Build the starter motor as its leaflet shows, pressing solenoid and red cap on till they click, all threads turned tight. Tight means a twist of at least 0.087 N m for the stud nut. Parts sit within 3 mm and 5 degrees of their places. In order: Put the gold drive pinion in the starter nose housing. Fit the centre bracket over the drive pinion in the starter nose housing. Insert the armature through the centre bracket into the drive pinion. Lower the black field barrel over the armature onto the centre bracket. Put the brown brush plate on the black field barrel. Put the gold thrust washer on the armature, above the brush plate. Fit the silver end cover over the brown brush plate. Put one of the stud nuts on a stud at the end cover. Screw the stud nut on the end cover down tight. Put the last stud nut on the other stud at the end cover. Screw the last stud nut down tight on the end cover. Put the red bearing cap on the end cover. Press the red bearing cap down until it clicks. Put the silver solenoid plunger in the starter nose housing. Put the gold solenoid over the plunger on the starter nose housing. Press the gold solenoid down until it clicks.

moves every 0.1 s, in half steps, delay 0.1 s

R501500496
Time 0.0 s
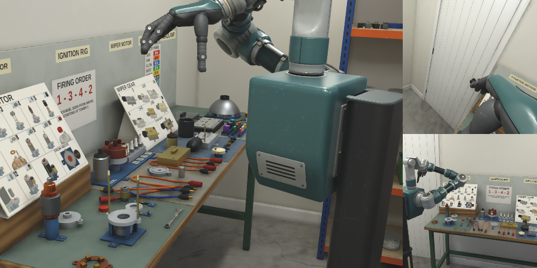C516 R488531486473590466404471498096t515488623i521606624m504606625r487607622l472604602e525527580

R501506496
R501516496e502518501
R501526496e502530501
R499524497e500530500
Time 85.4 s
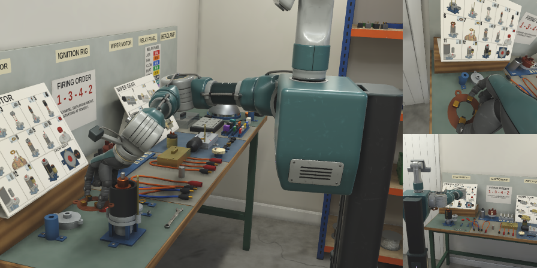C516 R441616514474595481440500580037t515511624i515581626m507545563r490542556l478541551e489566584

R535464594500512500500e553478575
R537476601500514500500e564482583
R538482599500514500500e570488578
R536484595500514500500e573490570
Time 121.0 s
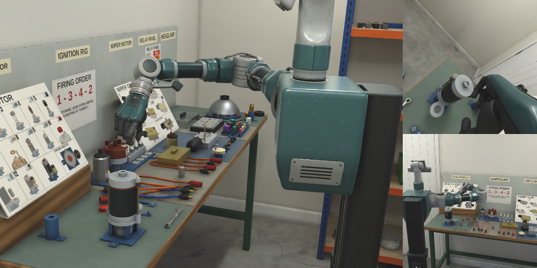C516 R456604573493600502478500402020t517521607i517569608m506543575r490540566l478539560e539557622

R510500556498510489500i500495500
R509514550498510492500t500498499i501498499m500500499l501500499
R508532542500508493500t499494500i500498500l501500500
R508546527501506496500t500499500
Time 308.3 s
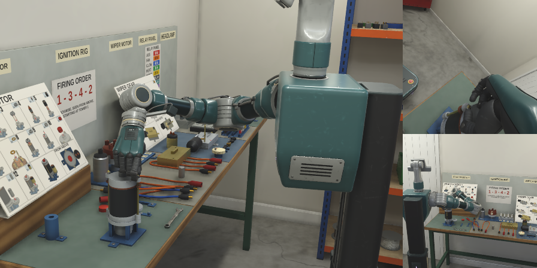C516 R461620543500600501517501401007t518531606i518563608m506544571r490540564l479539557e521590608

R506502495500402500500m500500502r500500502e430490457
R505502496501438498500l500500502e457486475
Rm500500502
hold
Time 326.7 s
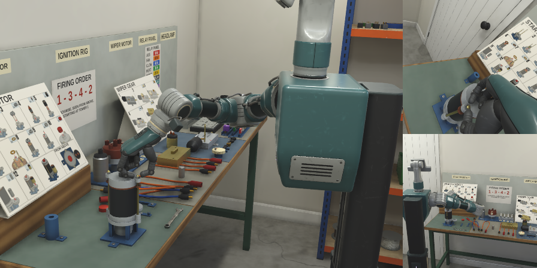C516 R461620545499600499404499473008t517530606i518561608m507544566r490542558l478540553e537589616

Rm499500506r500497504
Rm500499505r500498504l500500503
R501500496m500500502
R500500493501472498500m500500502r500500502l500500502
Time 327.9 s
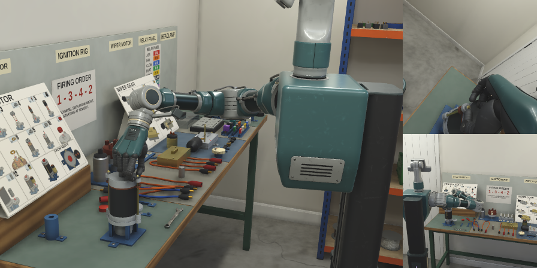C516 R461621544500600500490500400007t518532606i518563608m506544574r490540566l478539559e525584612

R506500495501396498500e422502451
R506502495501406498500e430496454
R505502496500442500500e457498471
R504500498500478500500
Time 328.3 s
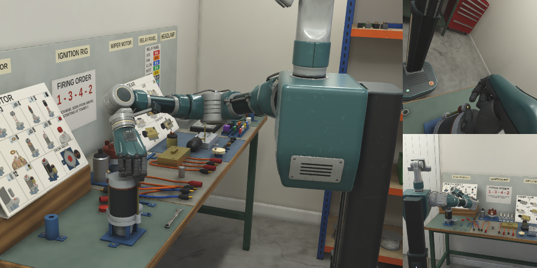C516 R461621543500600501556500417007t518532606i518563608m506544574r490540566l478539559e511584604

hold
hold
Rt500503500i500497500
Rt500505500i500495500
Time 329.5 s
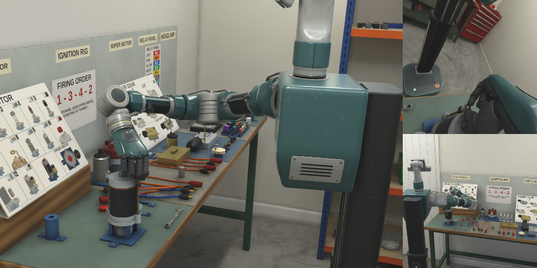C516 R461621543500600501559500419001t518533606i519554608m506544573r490540565l479539559e511584603

R501500498502504501500t500505498i501495497m500500497r500501498
R502500497500504500500t500505498i501494497r500501498l500500498
R502500497500504500500t500506497i501493496m500500498r500500498
R502500497500506500500m500500498r500500498l500501498
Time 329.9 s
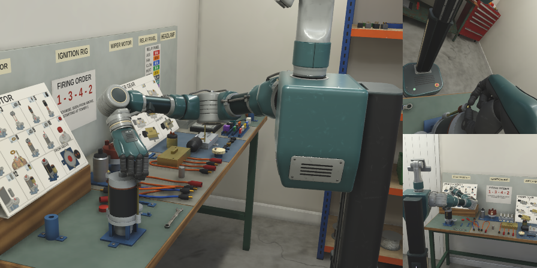C516 R461621543500600501557501418000t517534607i519555608m506544570r490541562l479539557e512584604

R502500497500506500500t501507496i502492495r500500498
R502500497500506500500
R501500498500516500500t501509496i502491495m500500498l500500499
R501500498502546501500
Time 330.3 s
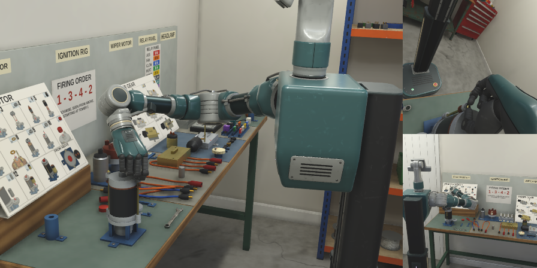C516 R461621543501600501551500414000t518534607i520555608m506544568r490541561l479540555e513584605

R500500500502574501500t501510495i501490494r500501498l500500499
R502500501499588502500
R502502501499592502500t502511494i498489493m500500499l500501499
R502502501502592501500t503512494l500501499
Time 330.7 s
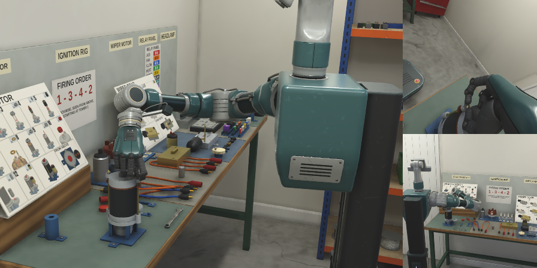C516 R461621544500600500495500400000t515534606i525553608m506544567r490542559l478540554e526584613

R501500498500584500500t505512493i496489492m500500498r499500499
R499500497499552502500
Rt506513493i500487491r500501499l500500499
hold
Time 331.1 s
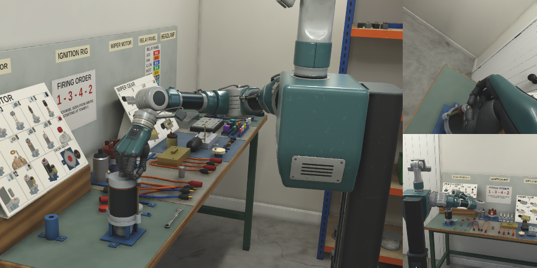C516 R461620544500600500457500410000t517534607i519554608m506544565r490542558l478541553e533582617

hold
R502498497t503515491i503486490m500501499r500500499l501500499
hold
hold
hold
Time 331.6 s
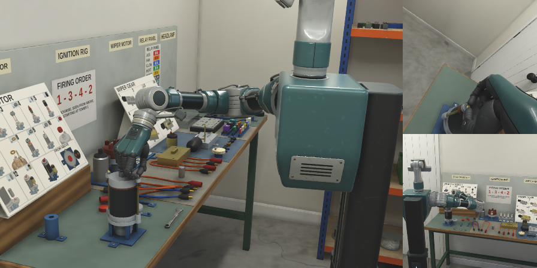C516 R460620544500600500457500410000t518534607i519554608m506545564r490542557l479541552e533582617

R502498497t503516491m500500499r499501499l500501499
hold
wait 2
Rt503514492i503487491
Rt501507497i501494497
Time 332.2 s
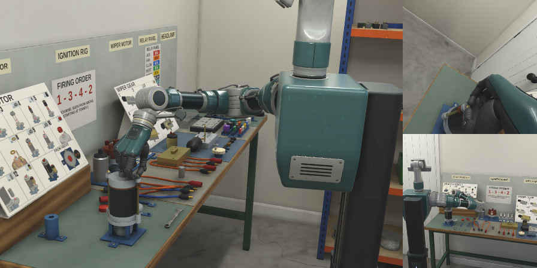C516 R460620544500600500457500410000t518534607i519554608m506545563r489543556l478542551e533582617

Rt500499500i501500500
Ri500501500
Rt500498500i500502500
Rt500497500i499503500
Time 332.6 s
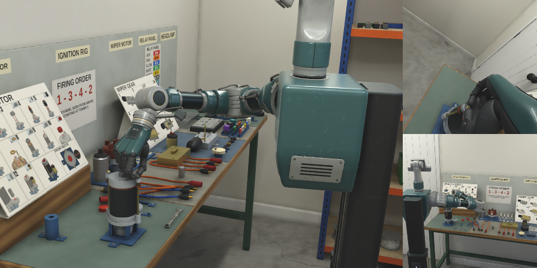C516 R460620544500600500457500410002t518533607i519555608m506545563r489543556l478542551e533582617

Rt500495500i499507500m500499502r500499502l500499501
Rt500498500i499507500m500499506r500498503l500498503
Rt500501500m500498507r501497504l501498506
Rm500499507r500499505l500499504
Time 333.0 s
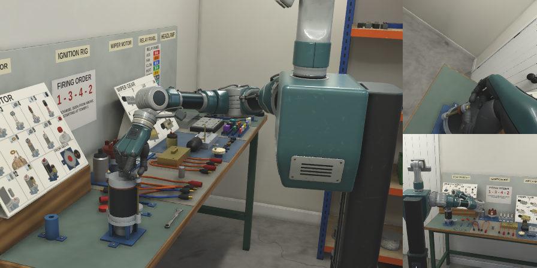C516 R460620544500600500457500410008t518530607i518562608m506543568r490541559l478540554e533582617

Rm500500505l500500502
R502500497r500500504l500500502
R502502497m500501502r500500502
R503502495500470500500r500500502
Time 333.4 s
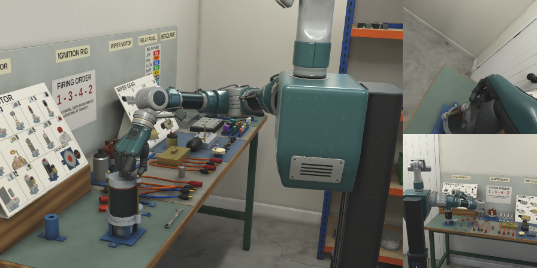C516 R461620544500600500457500410007t518531607i518563608m506543573r490541564l478540558e533582617

R503500495501426498500r500500502l501500501
R502498494501404498500l501500501
R503498492500402500500
R505498493500404500500l500499501
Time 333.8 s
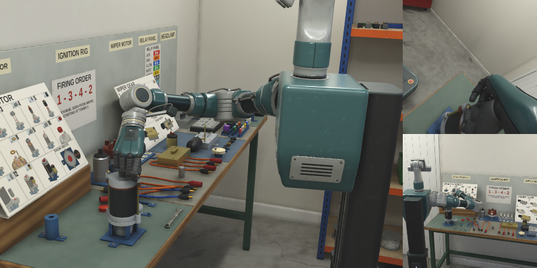C516 R461621543500600501515501401007t518531607i518563608m506544574r490541566l479540559e521585610

R508500496500406500500
R505500496501432498500e451496466
R502500497501470498500
hold
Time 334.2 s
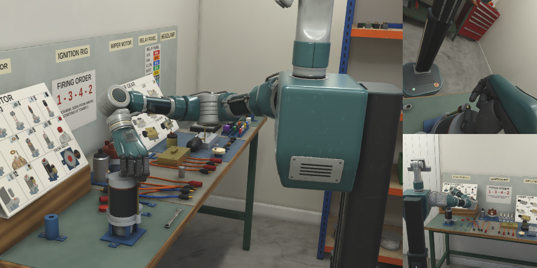C516 R461621543500600501559501419007t518531607i518563608m506544574r490540566l478539560e511585603

R503500499500500500500
hold
Rt500501500i500498500
Rt500505500i501495500
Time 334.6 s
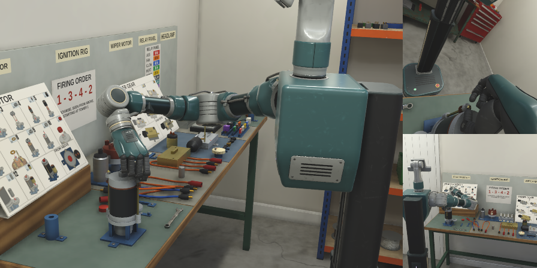C516 R461621543500600501559500419007t518532607i518563608m506544574r490540566l478539560e511585603

Ri501495500
Rt500499500i501494500
Rt500498499i500494499
Ri500495499
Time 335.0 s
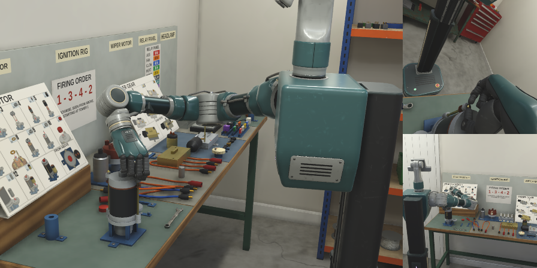C516 R461621543500600501559500419002t518532607i519556608m506544574r490540566l478539560e511585603

Rt500501499i500498499
Rt501514493i502489492m500500498r500500498l501501498
Rt503524485i505480484m500500497r500500497
R503498499t503524486i504480484m500500497l501500497
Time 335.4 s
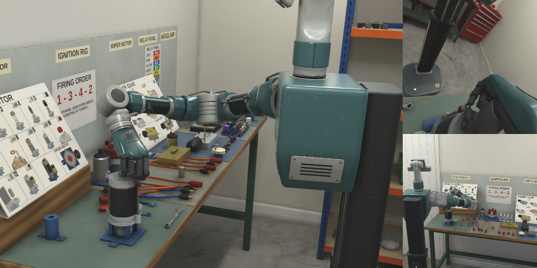C516 R461621543500600501559501419000t517534606i520554608m507544572r490541564l479540558e511585603

Rt504525484i504478482m500500497r500500497l500500498
Ri505477481m500500497r500500497l500500498
Rt505525482i506476480m500500497r500500497l500501498
Ri506476479m500500497r500500497l501501498
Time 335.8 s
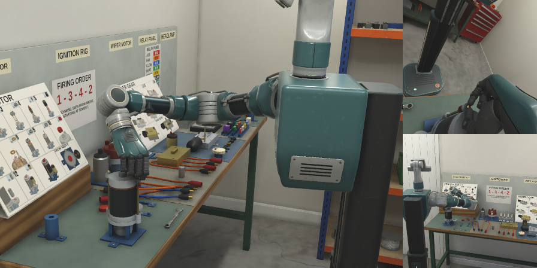C516 R461621543500600501559501419000t517535607i519554609m507544568r490540561l479540555e511585603

Rt505526481m500500497l501501498
Rt505526480i507475478m500500497r500501497l500501498
R502502497502502501500
Rt505527479i507474476m500501498l500501498
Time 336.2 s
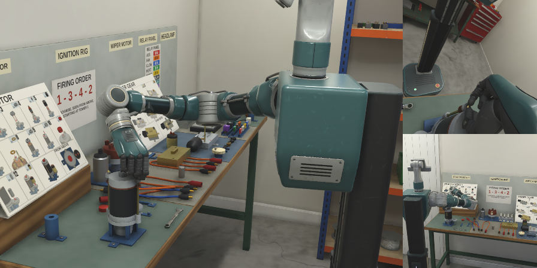C516 R461621543500600501559501419000t517535607i519555609m507544565r490541558l478541553e511585603

hold
Rt505528478i507474475r500501499
hold
R502502497500502500500
Rm500500499r499501499
hold
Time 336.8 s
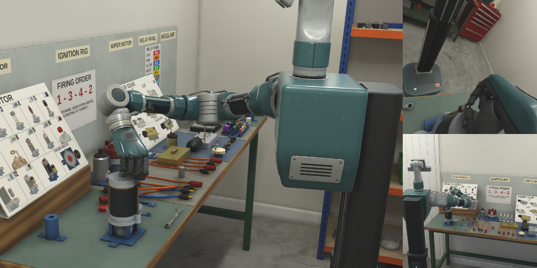C516 R461621543500600502558501418000t517535607i519555609m507545563r490543556l478542551e511585603

hold
hold
R502502497500502500500
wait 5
R502502497500502500500
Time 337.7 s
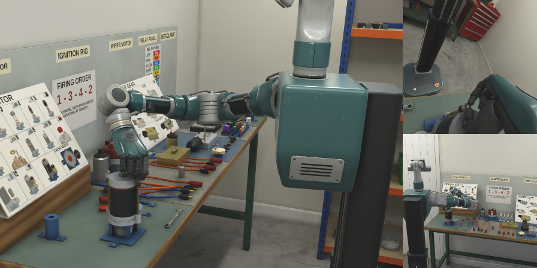C516 R461621543500600501557501418000t517535607i519555609m507545563r490543556l478542551e511585603

hold
hold
R502504497499510502500
R502504497499522502500
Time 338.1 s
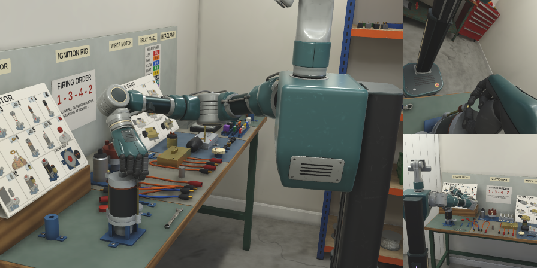C516 R461621543500600501555501416000t517535607i519555609m507545563r490543556l478542551e512585604

R502504497500530500500
R502504497500532500500
R502504497500532500500
R502502497500530500500
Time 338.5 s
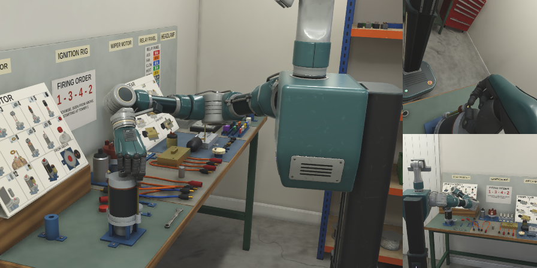C516 R461621543500600501535500406000t517535607i519555609m507545563r490543556l478542551e517585607

R502502497502530501500
R502504497502532501500
R502502497500532500500
R502502497500532500500
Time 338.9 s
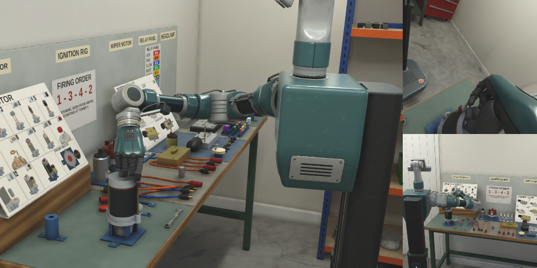C516 R461621544500600501514501401000t517535607i519555609m507545563r490543556l478542551e521585610

R502504497500532500500
R502502497499532502500
R501502496499526502500
R501504496500518500500
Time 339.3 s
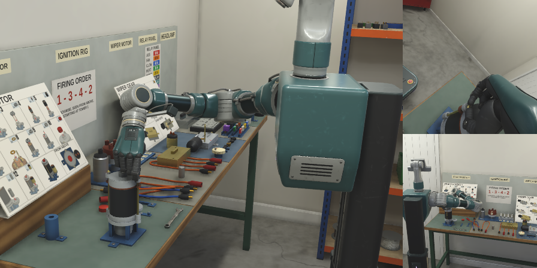C516 R461621544500600500493500400000t516535607i519555609m507545563r490543556l478542551e526585613

R501504496500512500500
R501502496500510500500
R501504496500510500500
R501504496502512501500
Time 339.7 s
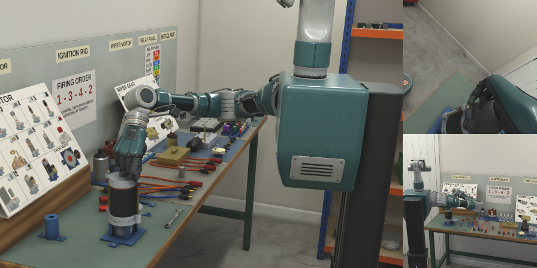C516 R461621544500600500485500401000t516535607i519555609m507545563r490543556l478542551e527584614

R501502496502518501500
R499502497500524500500e518488512
R499504497500528500500
R499502497500532500500
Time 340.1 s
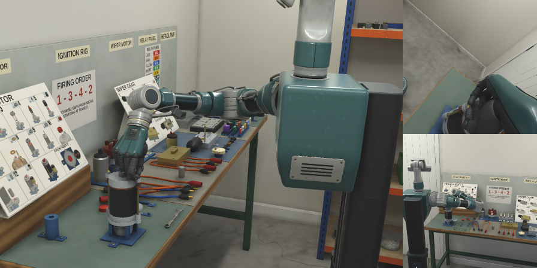C516 R461621544500600500470500405000t516535607i519555609m507545563r490543556l478542551e530582615

R499502497500532500500
R499502497501532503500
R499502497501532503500
R499502497500532500500
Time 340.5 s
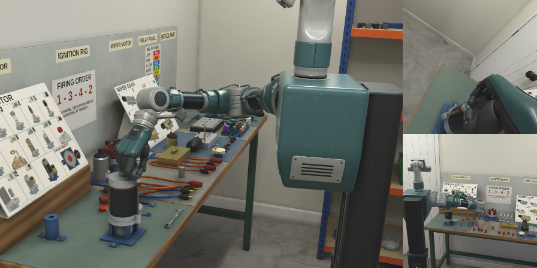C516 R461621544499600500450500414000t516535607i519555609m507545563r490543556l478542551e534581617

R499502497500532500500
R499502497500532500500
R499502497500532500500
R499502497500532500500
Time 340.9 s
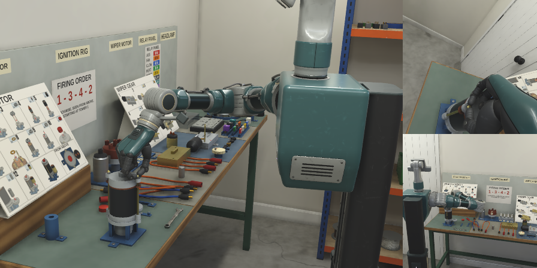C516 R461620544500600500432500427000t516535607i519555609m507545563r490543556l478542551e536581618

R499502497500526500500
R499502497500518500500
R499502497502514501500
R499502497501512503500
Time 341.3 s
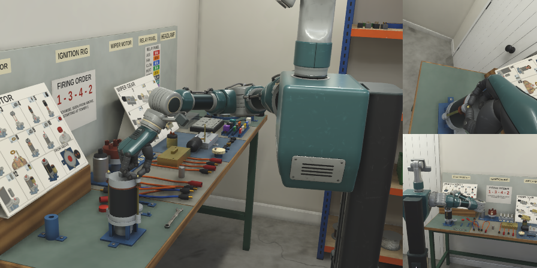C516 R461620544500600500422500437000t516535607i519555609m507545563r490543556l478542551e537581618

R499502497499510502500
R499502497500512500500
R499502497500518500500t507528479
R499502497500524500500
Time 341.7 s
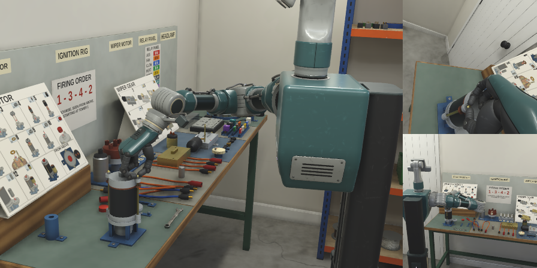C516 R461620544499600499417499444000t516535607i519555609m507545563r490543556l478542551e537581618

R499502497500524500500
R499502497500518500500
R499502497500514500500
R499502497500512500500
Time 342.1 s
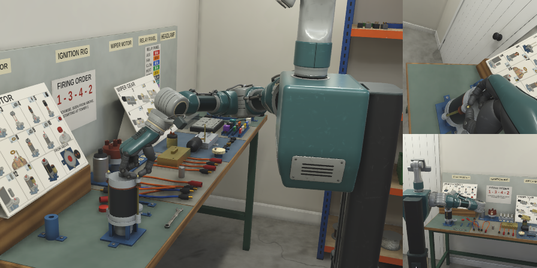C516 R461620545499600499410499456000t516535607i519555609m507545563r490543556l478542551e537582618

R499502497500512500500
R501500498500500500500
hold
hold
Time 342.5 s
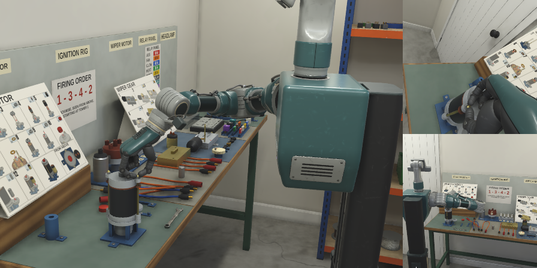C516 R461620545499600499410499457000t516535607i519555609m507545563r490543556l478542551e537582618

hold
hold
R499500497500516500500
R499500497500528500500
R499500497499522502500t508528478
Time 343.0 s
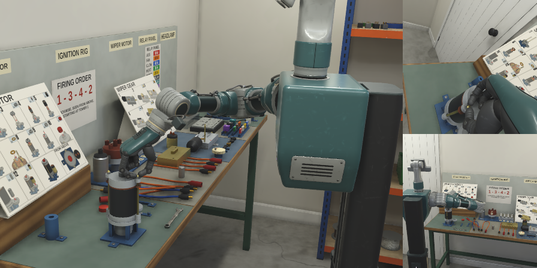C516 R461620545499600499406499466000t516535607i519555609m507545563r490543556l478542551e536583618

hold
hold
hold
R501502496500510500500
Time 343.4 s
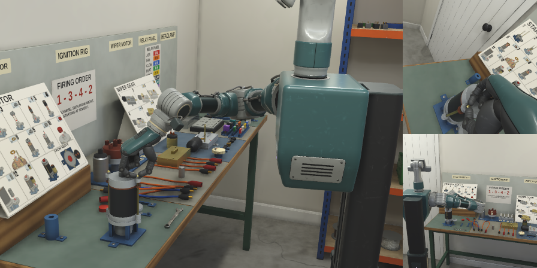C516 R461620545499600498405498470000t517535607i519554609m507545563r490543556l478542551e537583618

R501502496500518500500
hold
hold
R501502496503502499500
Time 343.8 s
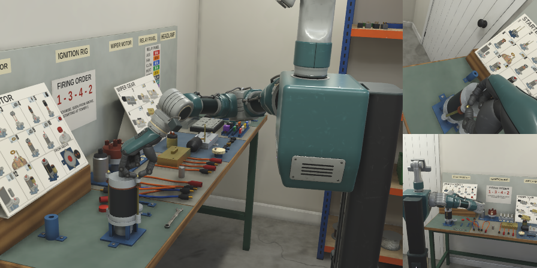C516 R461620545499600498403498477000t517535607i519554608m507545563r490543556l478542551e536584617

hold
hold
R501500498
hold
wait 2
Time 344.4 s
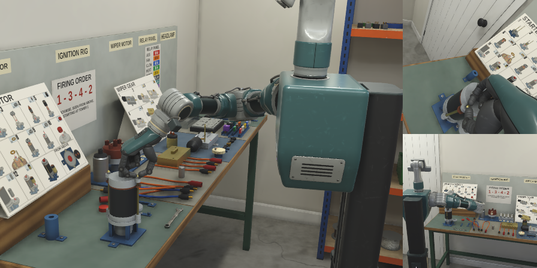C516 R461620545499600499403499478000t517535607i519554608m507545563r490543556l478542551e535584617

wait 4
Rt507528480i507475477
Rt503514492i503486491
Rt500499500i500499500
Ri500501500
Rt500498500i500502500
Rt500498500i500503500
Rt500496500i500504500
R502498497t500495500i499508500m500499505r500499504l500500502
Rt500498500i499508500m500498507l500499503
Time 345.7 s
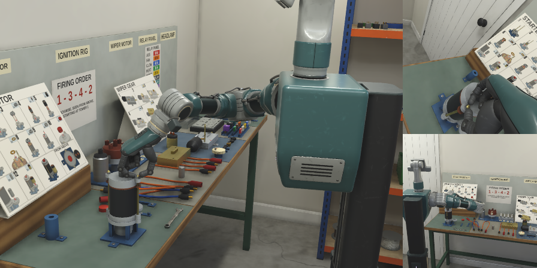C516 R461620545499600499403499478005t517531607i519558608m507545563r490543556l478542551e536584617

Rt500501499i498507499m500498508r501497504l500499503
Ri499504499m500500506r500499505l501498505
Rt500502500m500501504r500499505
R499498497r500501503l500499504
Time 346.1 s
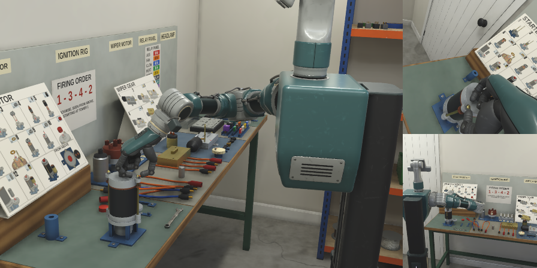C516 R461620545499600499403499478008t517531606i518565607m507543572r490540563l479540556e535584617

R501498496500476500500i499500500m500500502r500500502l500500502
R500498493498438499500i500499501
R502498494498416499500i500497501r500500501l501500501
R500498493499412502500
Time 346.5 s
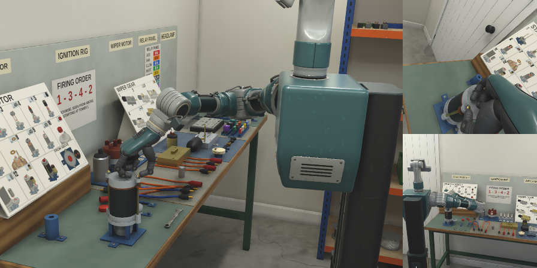C516 R461620545500600499413500451008t517532607i517565608m507543574r490540565l478540559e537581618

R500498493499414502500
R500498493500416500500
R502500494500416500500
R505502493500416500500
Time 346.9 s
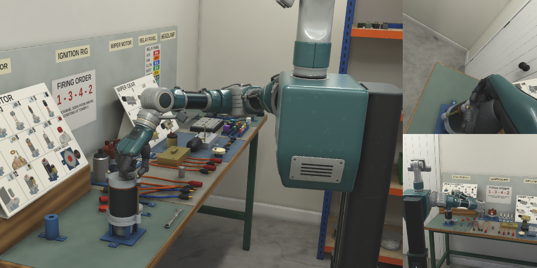C516 R460620544500600500457500410006t517532607i518563608m507543574r490540566l479539560e532582616

R505502493500438500500
R503498495500470500500
hold
hold
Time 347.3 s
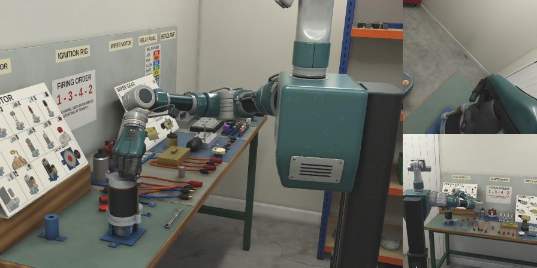C516 R461621543500600500491500400006t517532607i518563608m507543574r490540566l479539560e526584613

Rt500499500i500499500
Rt500504500i501495500
Ri501495500
R501500498i500495500
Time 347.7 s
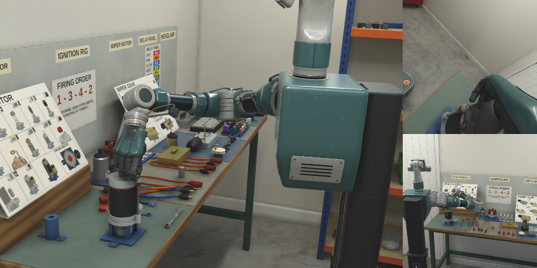C516 R461621543500600500491500400004t517533607i518560608m507543574r490540566l479539560e526584613

Rt500498500i500495500
Ri500495500
Ri501494499
Rt501504498i501496498m499500499
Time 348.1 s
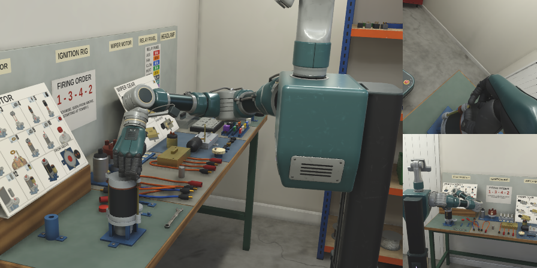C516 R461621544500600500491500400002t517532607i519554609m507543574r490540566l479539560e526584613

Ri501497497m500500498r500500499l500500499
Rt501506498i501497498r500500498l500500498
Rm500500498
Rt500504498i500495497
